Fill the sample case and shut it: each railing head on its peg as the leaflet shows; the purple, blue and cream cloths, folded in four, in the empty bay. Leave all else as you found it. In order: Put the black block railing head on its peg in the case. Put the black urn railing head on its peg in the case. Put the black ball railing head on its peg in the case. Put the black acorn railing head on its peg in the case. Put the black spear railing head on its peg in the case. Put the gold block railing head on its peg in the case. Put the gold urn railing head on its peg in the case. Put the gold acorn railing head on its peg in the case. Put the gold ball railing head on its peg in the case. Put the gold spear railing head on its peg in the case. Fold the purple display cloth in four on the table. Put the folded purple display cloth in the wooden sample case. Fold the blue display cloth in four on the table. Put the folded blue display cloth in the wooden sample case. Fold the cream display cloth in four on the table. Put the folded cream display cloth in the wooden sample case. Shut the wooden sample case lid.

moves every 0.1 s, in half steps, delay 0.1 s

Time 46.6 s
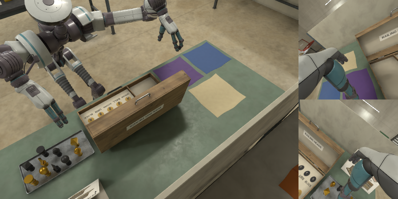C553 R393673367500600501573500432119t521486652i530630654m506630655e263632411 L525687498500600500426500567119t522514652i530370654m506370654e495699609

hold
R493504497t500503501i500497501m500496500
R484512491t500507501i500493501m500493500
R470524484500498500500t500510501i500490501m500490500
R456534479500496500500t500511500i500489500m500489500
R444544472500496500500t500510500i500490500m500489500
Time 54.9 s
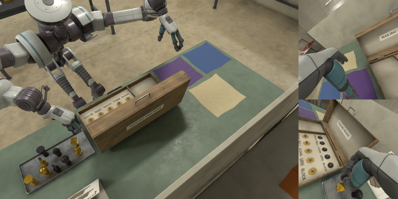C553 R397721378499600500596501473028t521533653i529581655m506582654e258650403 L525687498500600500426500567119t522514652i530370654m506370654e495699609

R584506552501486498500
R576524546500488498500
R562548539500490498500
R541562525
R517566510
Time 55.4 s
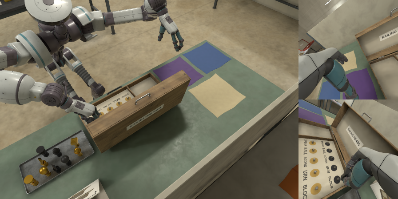C553 R416728391499600500599501483028t521533653i529581655m506582654e280640400 L526687499500600500426500567119t522514652i530370654m506370654e495699609

R502556501
R498540500501498498500
R498522500
R500508500
hold
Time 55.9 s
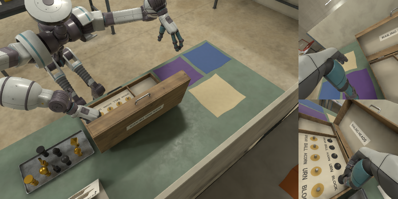C553 R417740391500600500599500484028t521533653i529581655m506582654e286642397 L525687498500600500426500567119t522514652i530370654m506370654e495699609

Ri500482494m501492498
hold
R500500498500502498500
R499502496500504498500
R499504494501504498500
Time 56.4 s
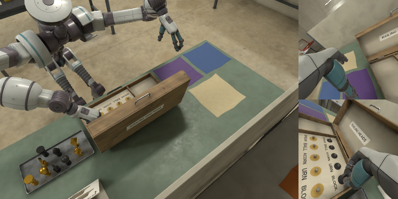C553 R417741391501600500599500483028t521533653i530581655m506582655e286643397 L525687498500600500426500567119t522514652i530370654m506370654e495699609

R499506494501504498500
R499510496502504500500
R500512500
R500510500
R500508500
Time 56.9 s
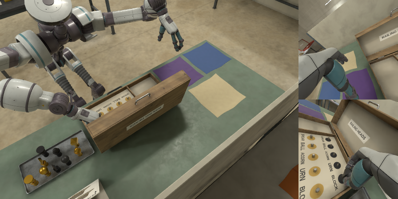C553 R417743390501600502598499480028t521533653i530581655m506582655e286643397 L525687498500600500426500567119t522514652i530370654m506370654e495699609

hold
hold
hold
hold
R500502500
R500504500
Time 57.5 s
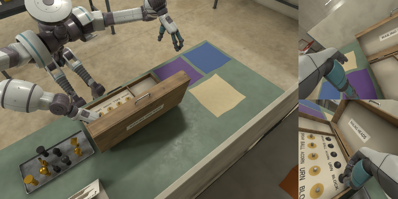C553 R417744390501600501598499480028t521533653i530581655m506582655e286643397 L525687498500600500426500567119t522514652i530370654m506370654e495699609

R500508500
R500510502
R499510502
R498506500
hold
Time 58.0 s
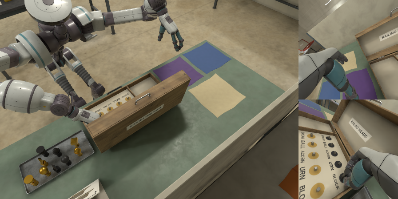C553 R417746390502600501598499480028t521533653i530581654m506582654e287644396 L525686499500600500426500567119t522514652i530370654m506370654e495699609

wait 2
R500508498
R500510498
R500514500
R500518498
R500520498
hold
R498520499
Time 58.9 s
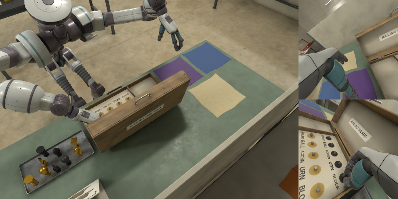C553 R417746390502600501598498480028t521533653i530580654m506582654e288644396 L525686499500600500426500568119t522514652i530370654m506370654e495699609

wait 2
R500518498
R500516498
R500510498
R500506498
R500502498
R500496498
R500494500
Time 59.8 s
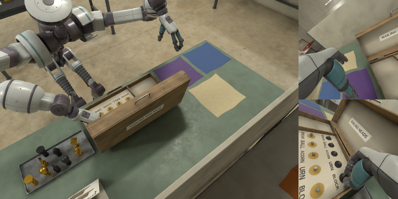C553 R417746390501600501598499480028t521532653i530580654m506582654e287644396 L525687499500600500426500567119t522514652i530370654m506370654e495699609

R500494500
hold
hold
hold
R500500500
R500502500
